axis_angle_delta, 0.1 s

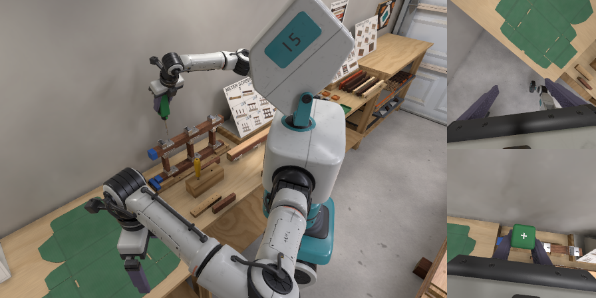R 639 -153 414, 44 -24 -86, -47 -88 0, 42. L 346 455 383, 0 0 -100, 33 -94 0, 128. Base. Camera 63 718 1020, 25 -72 -64, -95 -32 -1

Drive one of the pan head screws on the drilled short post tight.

right position: -0.1 0.1 -1.0; gripper: 3.2
left position: 0.0 0.0 0.0
base: 0.0 0.0 0.0
